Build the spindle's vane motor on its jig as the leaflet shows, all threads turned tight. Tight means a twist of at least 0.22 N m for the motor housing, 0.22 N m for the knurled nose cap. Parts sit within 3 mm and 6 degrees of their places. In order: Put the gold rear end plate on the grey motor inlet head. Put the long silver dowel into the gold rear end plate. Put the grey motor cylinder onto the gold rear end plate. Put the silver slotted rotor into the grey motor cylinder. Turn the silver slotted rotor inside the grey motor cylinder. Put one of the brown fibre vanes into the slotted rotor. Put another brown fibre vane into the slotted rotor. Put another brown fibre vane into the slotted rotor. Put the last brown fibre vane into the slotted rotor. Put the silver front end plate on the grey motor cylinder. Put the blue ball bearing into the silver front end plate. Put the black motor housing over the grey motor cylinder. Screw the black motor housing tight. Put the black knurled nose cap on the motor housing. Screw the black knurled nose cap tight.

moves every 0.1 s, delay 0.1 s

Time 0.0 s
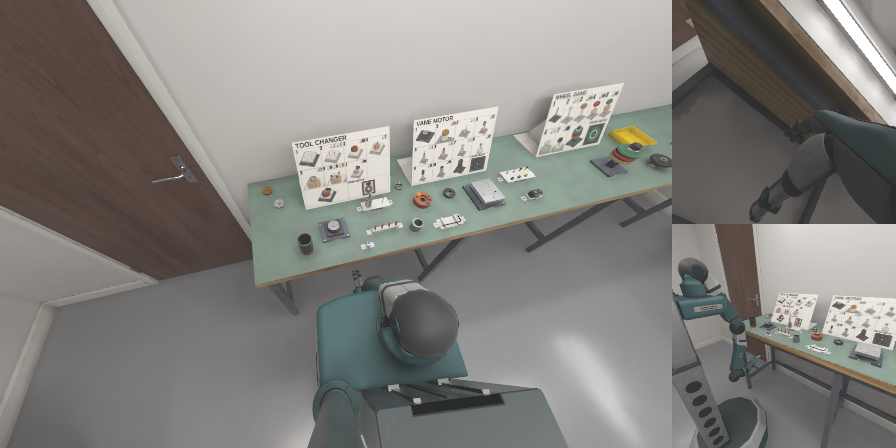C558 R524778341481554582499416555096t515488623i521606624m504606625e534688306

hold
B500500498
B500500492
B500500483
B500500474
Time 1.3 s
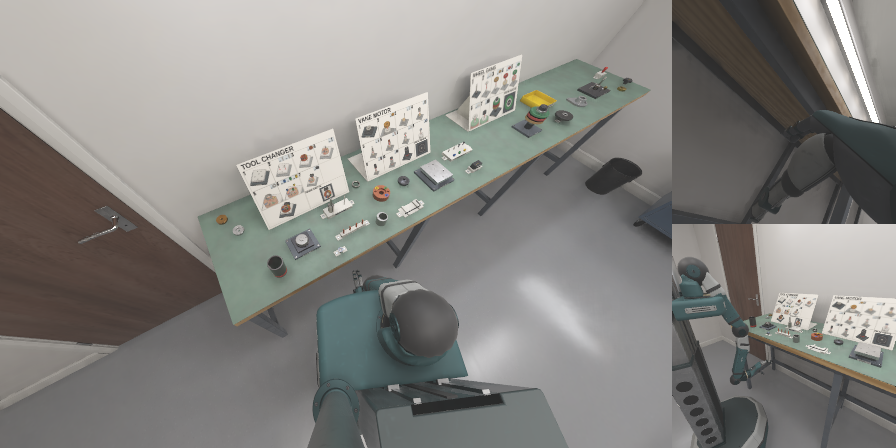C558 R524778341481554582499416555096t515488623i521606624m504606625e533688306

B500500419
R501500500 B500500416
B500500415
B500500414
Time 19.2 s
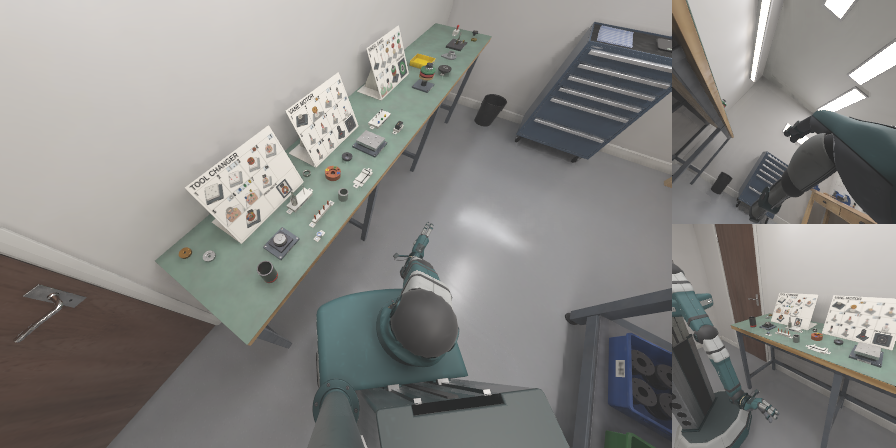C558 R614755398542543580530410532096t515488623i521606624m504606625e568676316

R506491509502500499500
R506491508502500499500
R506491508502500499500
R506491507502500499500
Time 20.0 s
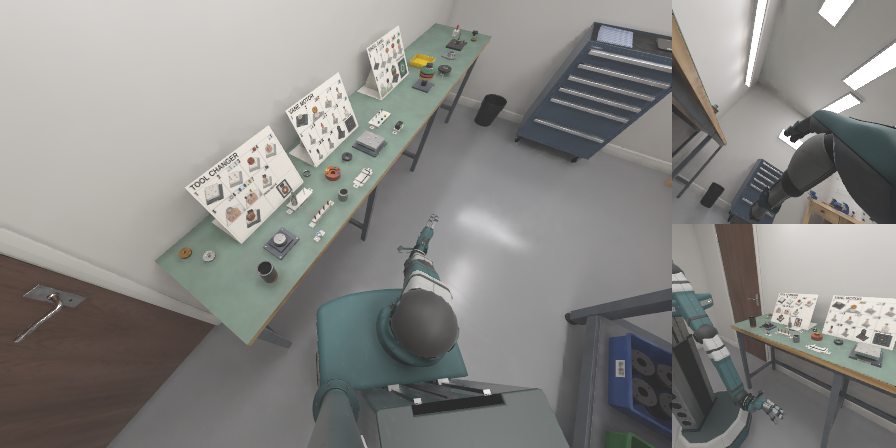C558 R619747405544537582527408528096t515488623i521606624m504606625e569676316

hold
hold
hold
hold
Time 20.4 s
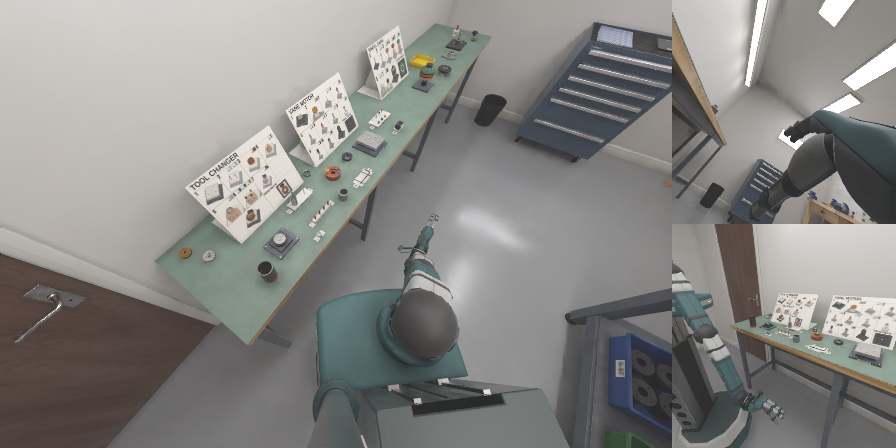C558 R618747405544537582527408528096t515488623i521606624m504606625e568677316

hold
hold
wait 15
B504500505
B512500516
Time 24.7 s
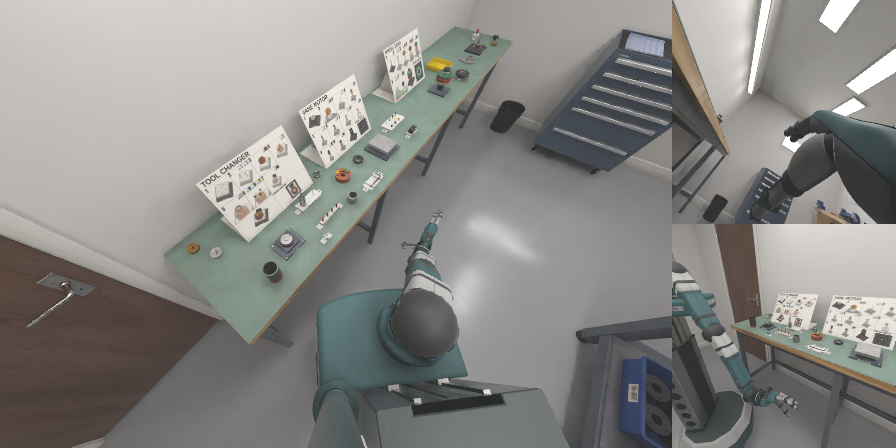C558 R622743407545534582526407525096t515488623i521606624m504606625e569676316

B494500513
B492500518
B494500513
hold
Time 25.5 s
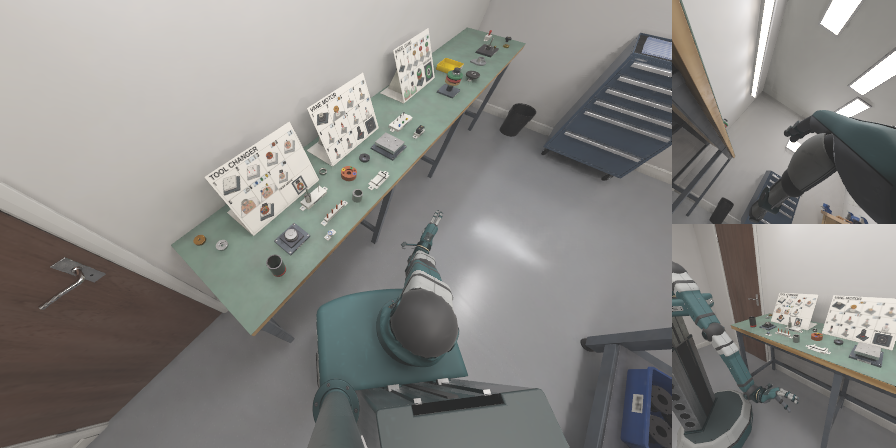C558 R623742407545534582526407525096t515488623i521606624m504606625e569676316

hold
R503500510497499507500
R506499520493497513500
R505495525492497516500
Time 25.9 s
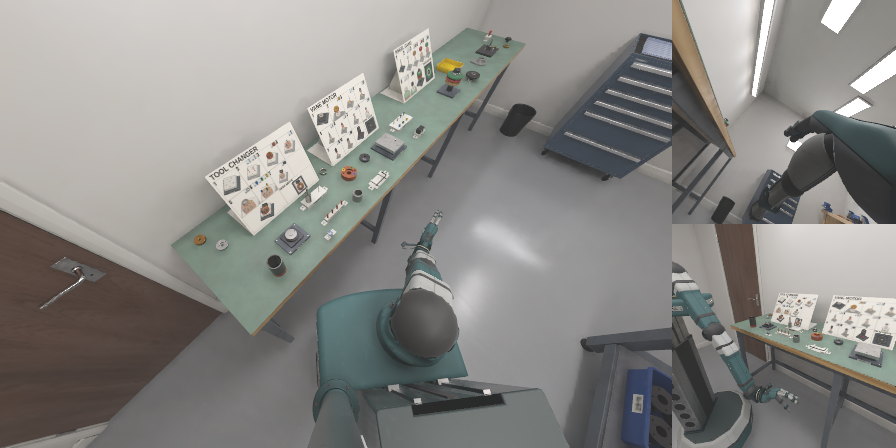C558 R623742410542539582531409527096t515488623i521606624m504606625e573670322

R501493522492497517500
R496486519492497518500
R492481517492497518500
R488475515492497517500
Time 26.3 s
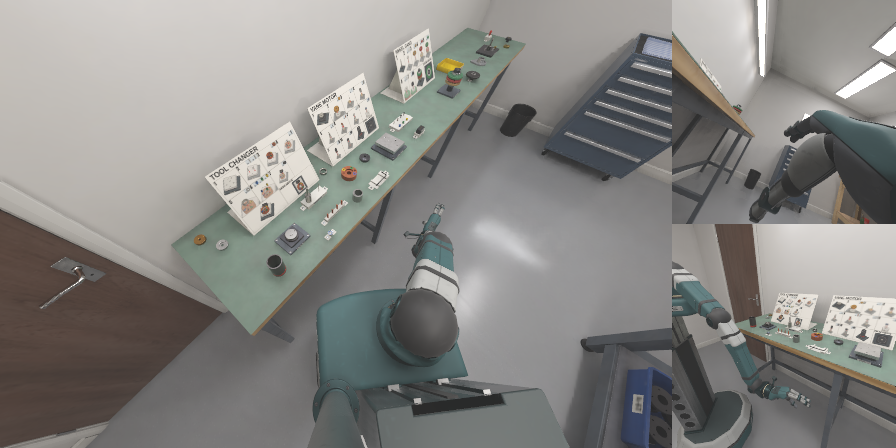C558 R623740418529554579548421537096t515488623i521606624m504606625e578655332

R484470512492498517500
R479464508492498517500
R476460505493498517500
R473456502493499517500
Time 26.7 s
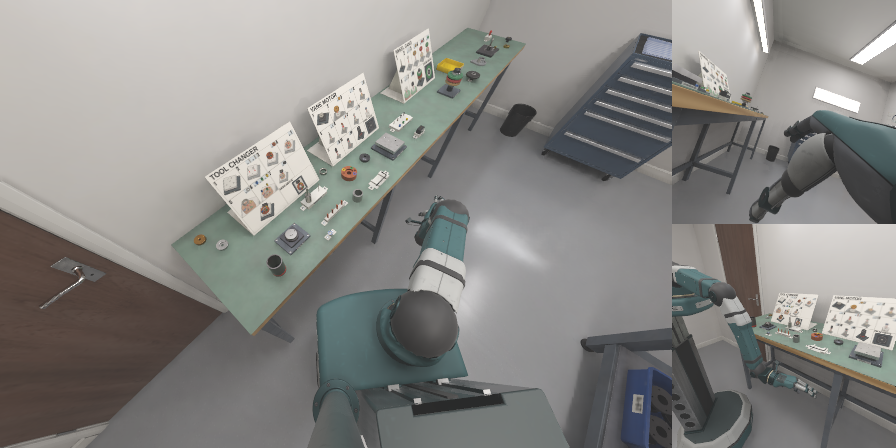C558 R616729422511567573565439546096t515488623i521606624m504606625e580629343

R470454499494499516500
R468455496494499514500
R465457494495499513500
R464459491495499512500
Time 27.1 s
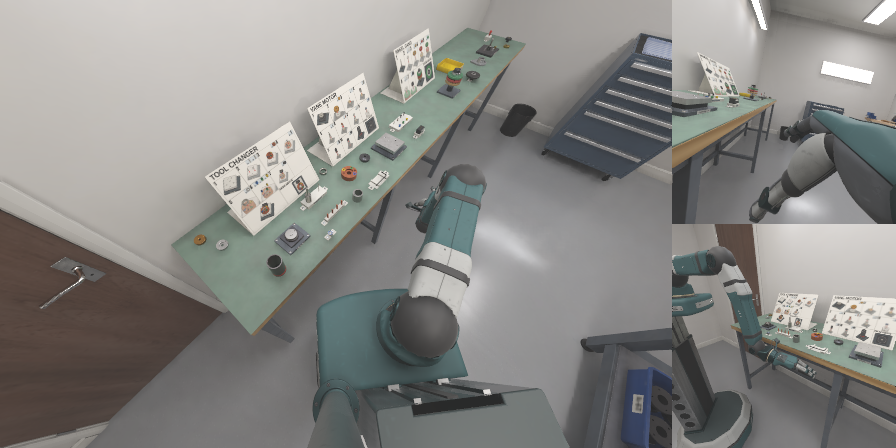C558 R602708421492574566576462552096t515488623i521606624m504606625e575594346

R463460489495499511500
R462462488496498510500
R461463487496498510500
R461464485496498510500
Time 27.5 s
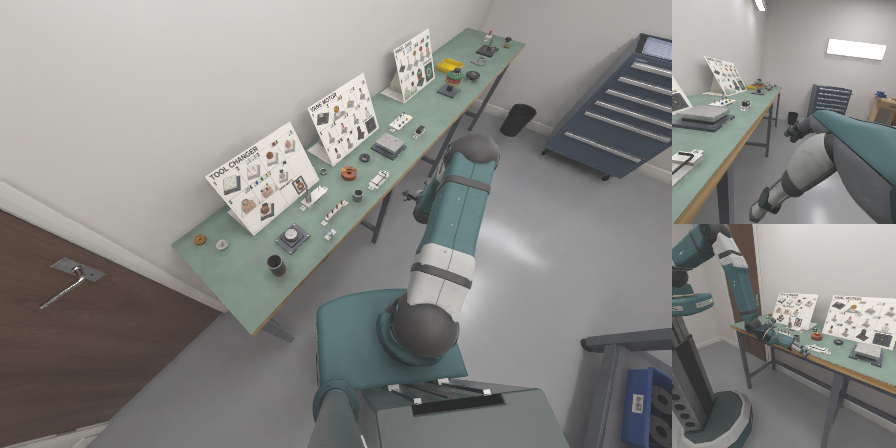C558 R589694416481576562580475555096t515488623i521606624m504606625e569578343

R461465482496498509500
R461466480497498509500
R461467479497498508500
R461468478497498508500
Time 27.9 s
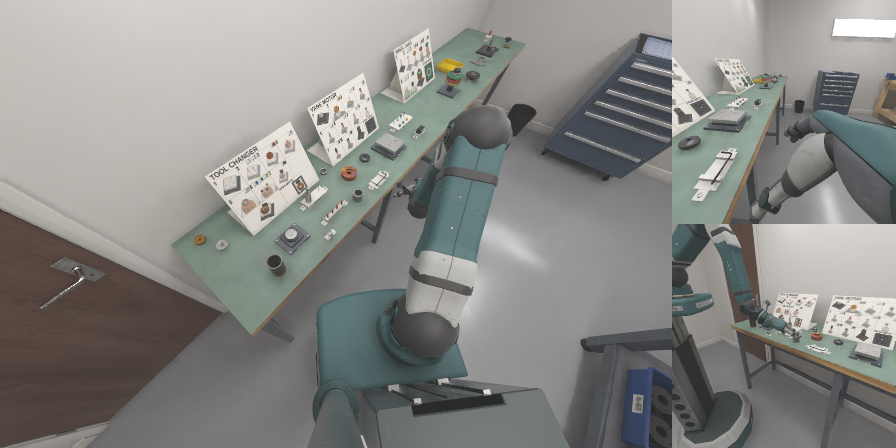C558 R573679408469575558581489557096t515488623i521606624m504606625e560560336

R464471478497498508500
R476482486
hold
R497500502
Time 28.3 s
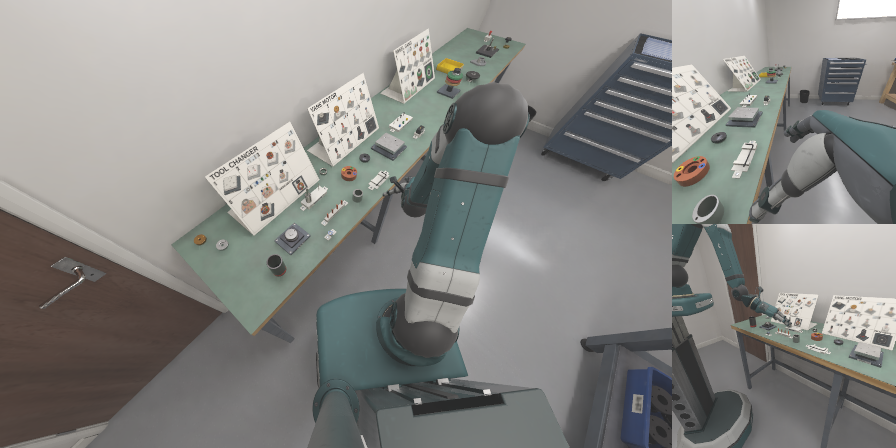C558 R559667399461574555581499559096t515488623i521606624m504606625e552547326

hold
hold
hold
B500500503
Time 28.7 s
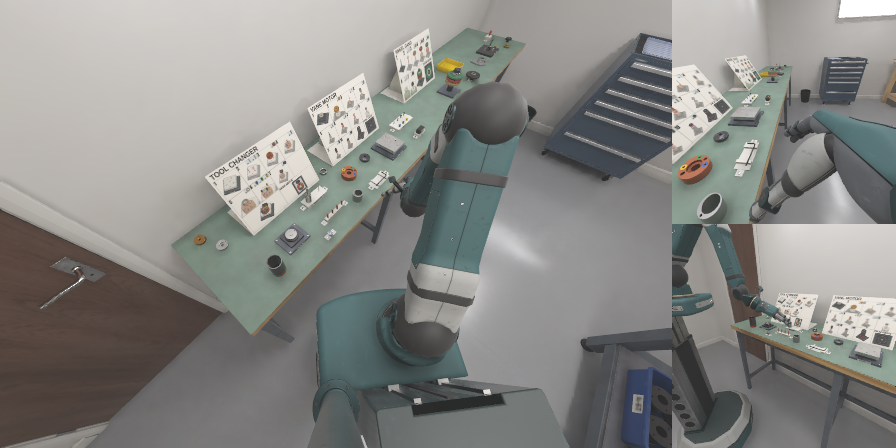C558 R559668400461574554581499559096t515488623i521606624m504606625e552547326

B500500514
B500500530
R498499500 B501500545
B501500557
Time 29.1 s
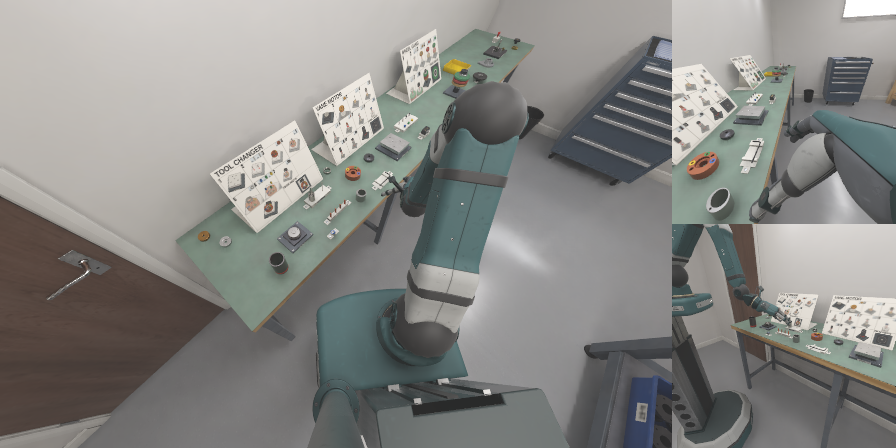C558 R558668400461574554581499559096t515488623i521606624m504606625e550547326

B501500567
R500500500 B501500572
R499500499500500500500 B501500574
B501500572
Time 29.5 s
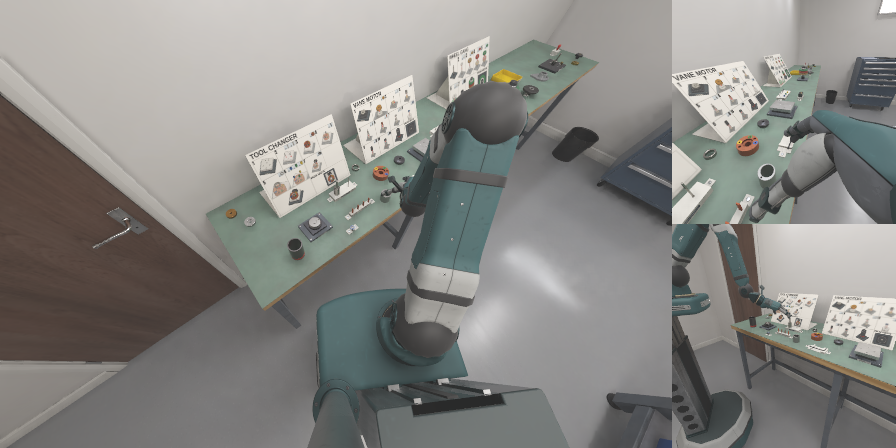C558 R558667400460574554580499559096t515488623i521606624m504606625e552547326

R500500500 B501500566
B501500556
B501500544
R501500500 B501500529
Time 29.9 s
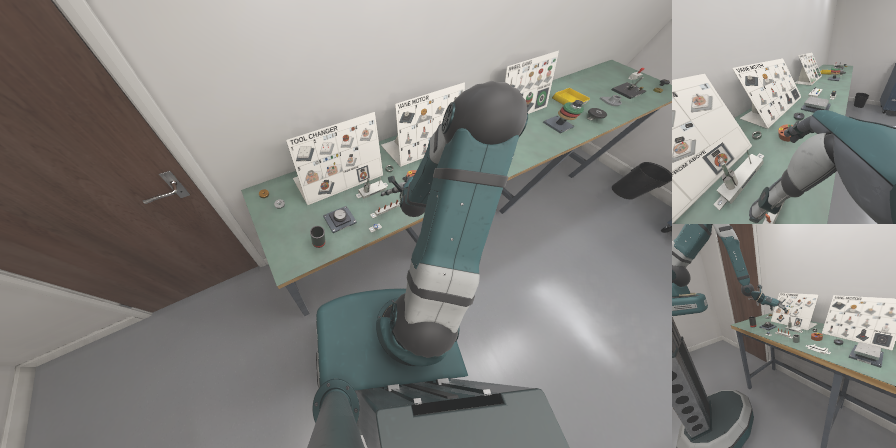C558 R558667400460574554580499559096t515488623i521606624m504606625e552547326

B501500514
R502500500
R501500500
hold
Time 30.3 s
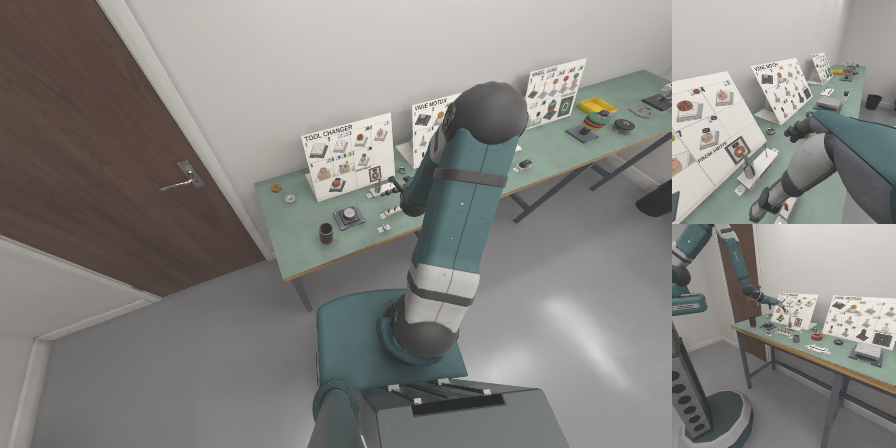C558 R559668400461574554581499559096t515488623i521606624m504606625e552547325

hold
R481489496500496500500 B500500500
R462479493500492500500
R449479490500489500500
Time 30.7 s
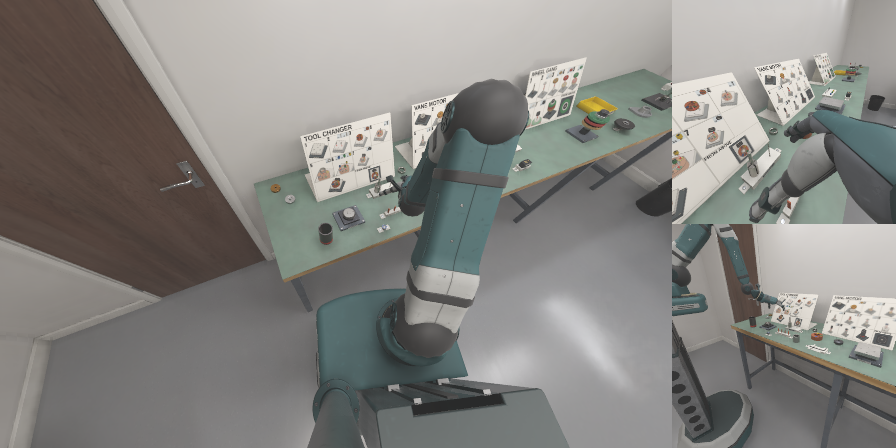C558 R551663398458574552577499564096t515488623i521606624m504606625e548544322

R444486490500488500500
R443491490500487500500
R442494490499487500500
R440495489499486501500
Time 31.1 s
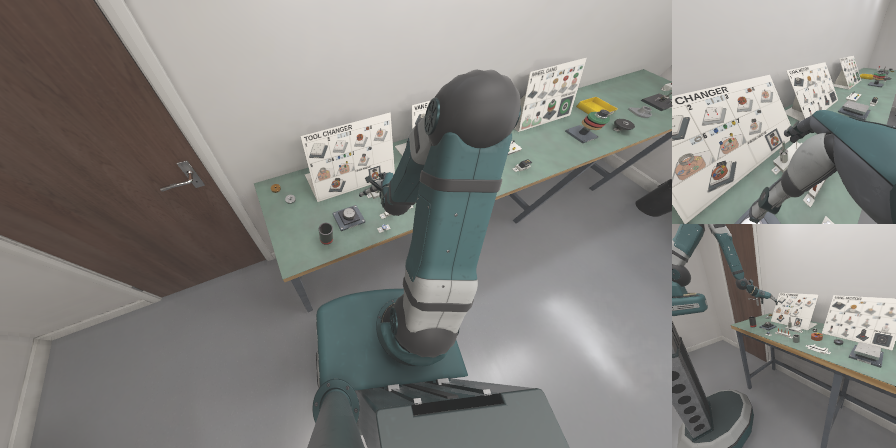C558 R529659394450574544565499576096t515488623i521606624m504606625e539539317

R439497489500486501500
R439498490500486501500
R440500490500486500500
R439501489500486500500
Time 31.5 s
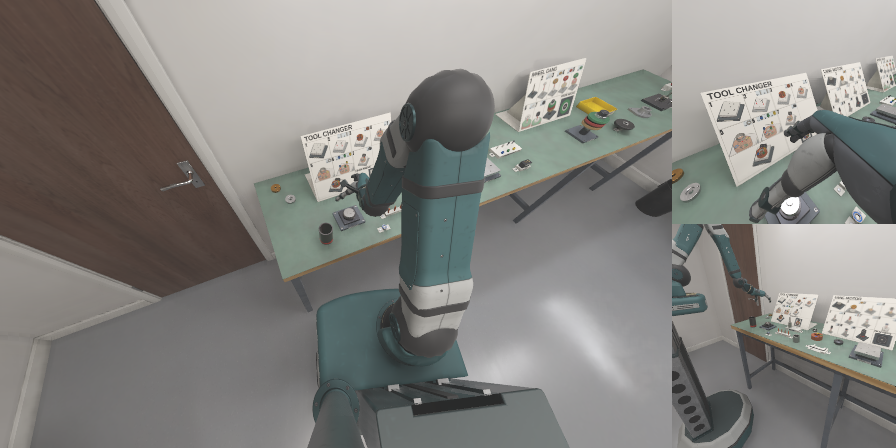C558 R505658390442574533549499587096t515488623i521606624m504606625e530539315

R440502488500486501500
R439503489500487501500
R440506489499487500500
R443513489499488500500
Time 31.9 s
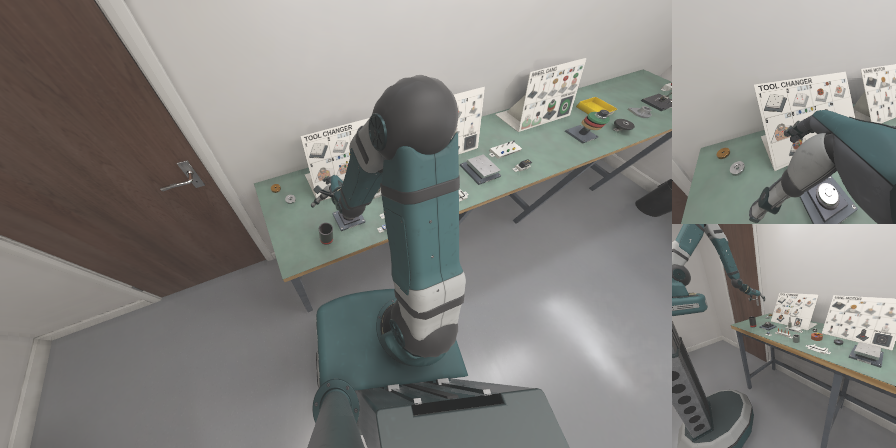C558 R481659385437575521531500595096t515488623i521606624m504606625e520541315

R448517490500489501500
R466514493500493501500
hold
hold
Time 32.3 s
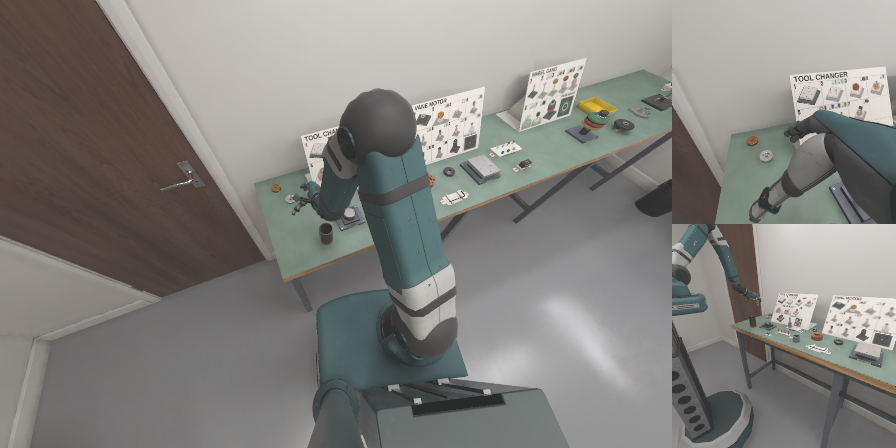C558 R467664382435574514522500598096t515488623i521606624m504606625e514545317

hold
hold
R499500501
hold
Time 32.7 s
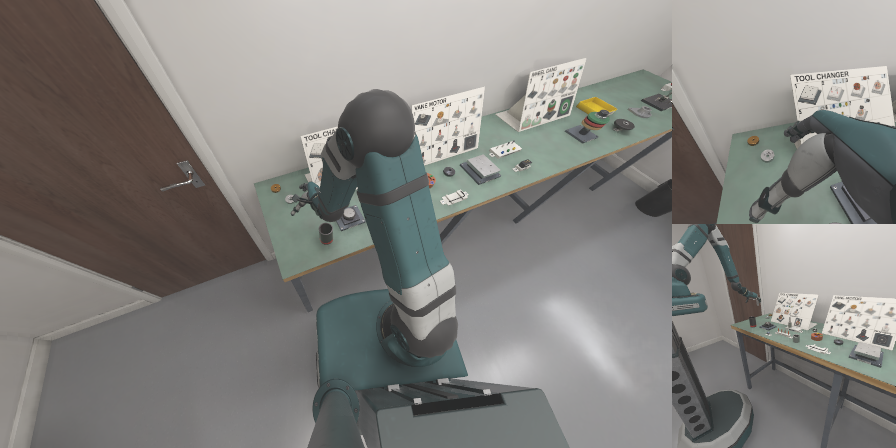C558 R466664382435574514522500598096t515488623i521606624m504606625e513545318

Re502501496
Re504502494
Re505504491
Re507505489
Re507505489
Re507505489
Re507505489
Re507505489
Re507505489
Re507505489
Re507505489
Re507505489
Re507505489
Re507505489
Re507505489
R500499500e504502493
Re507505488
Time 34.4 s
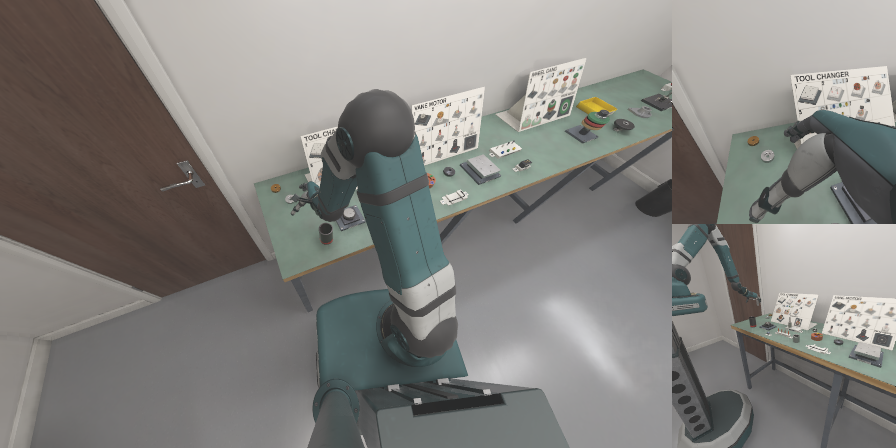C558 R466664382435574514522500598096t515488623i521606624m504606625e513546317

Re505504491
R500499500e503501495
hold
R500500500
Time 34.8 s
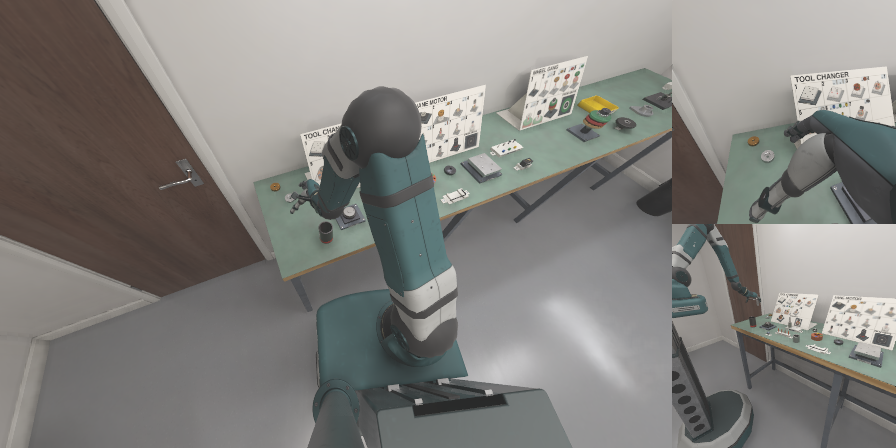C558 R466661382434574514522500598096t515488623i521606624m504606625e514543316

Rm500497500
Ri498500500m500480498
Ri496500500m500453483
Ri495500500m502445459
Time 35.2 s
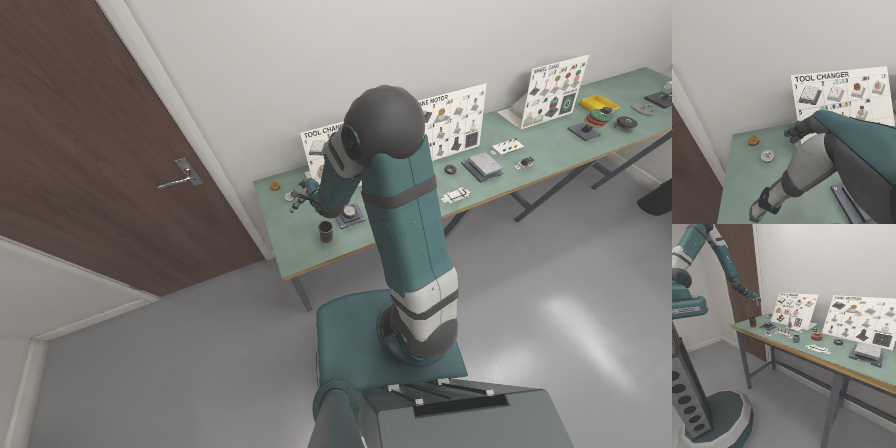C558 R466660382435574514522500598096t515488623i521606624m504599625e515543315

Rm502462455
Ri498500500m502486469
hold
Rm500500496
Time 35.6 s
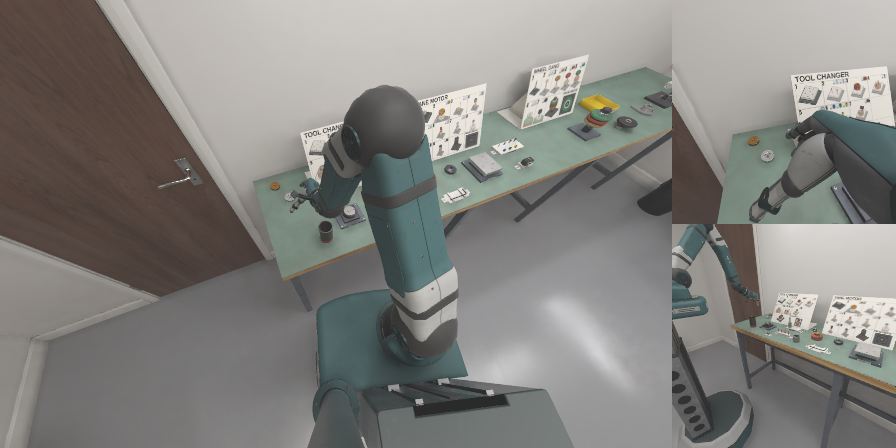C558 R466660382435574514522500598071t515488623i516605624m506544577e515543315

hold
R500499500
hold
Re502501497
Re503503495
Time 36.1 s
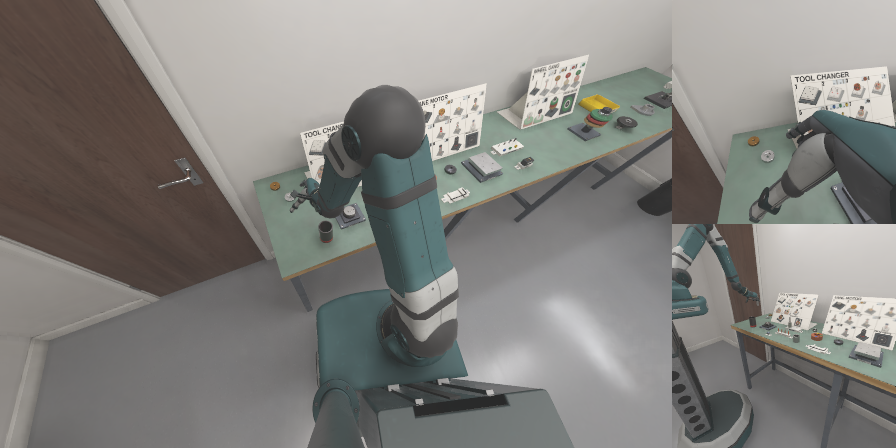C558 R466660382435574514521500598072t515488623i515606624m506544575e515543314

Re504504493
Re505504492
Re505505491
Re507505490
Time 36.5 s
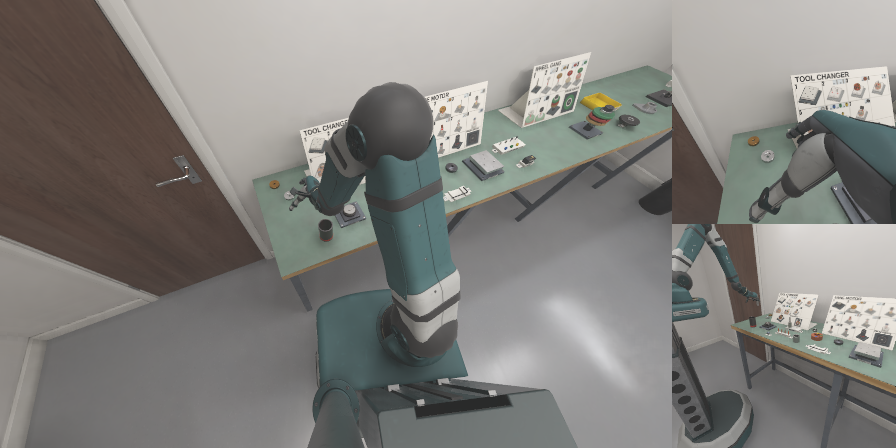C558 R466656382435574514522500598072t515488623i515606624m506544575e516541312

Re507507488
R500499500e508508487
Re508509486
Re508510485
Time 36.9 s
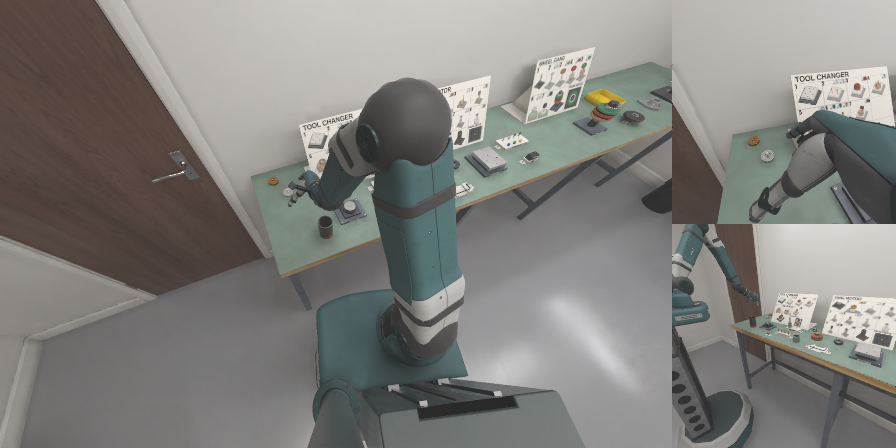C558 R466650382434574514522500598072t515488623i515606624m506544575e519537307

Re509511485
Re509512484
Re509513484
Re509514484
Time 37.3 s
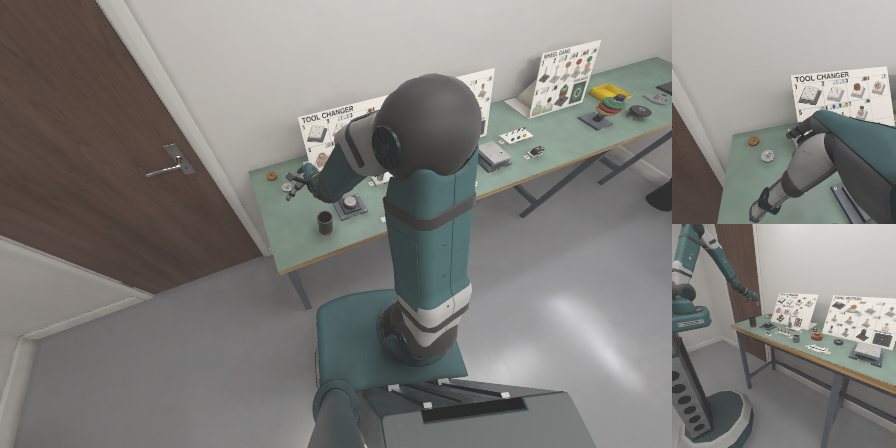C558 R466640382434574514522500598072t515488623i515606624m506544575e523534300

Re509514484
Re509515485
Re509515485
Re508516485
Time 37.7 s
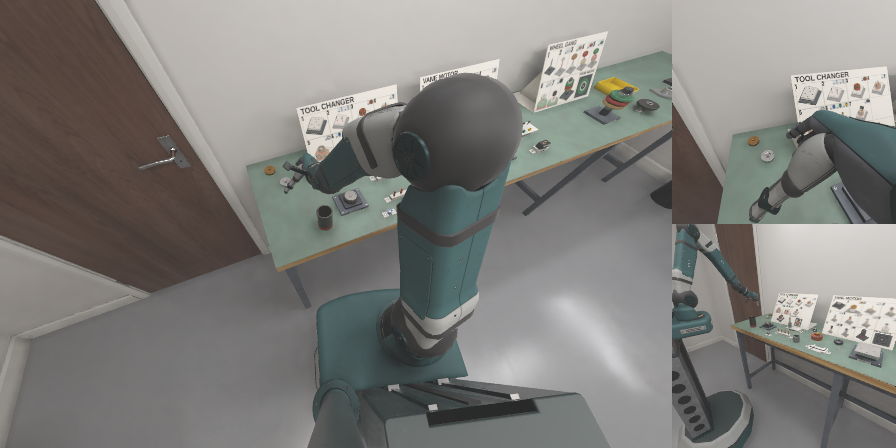C558 R466631382435574514522500598072t515488623i515606624m506544575e527531293

Re508517485
Re508518486
Re508518486
Re508518487
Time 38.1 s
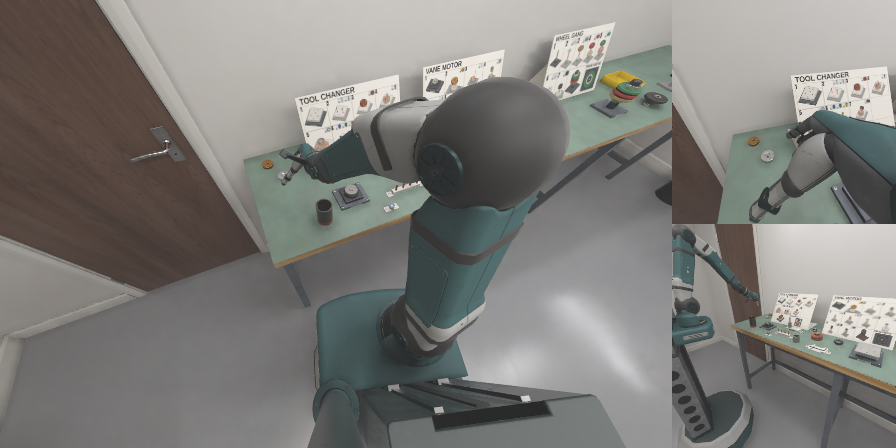C558 R466623382435574514522500598072t515488623i515606624m506544575e529528289

Re507518487
Re507519488
Re507519488
Re506520489
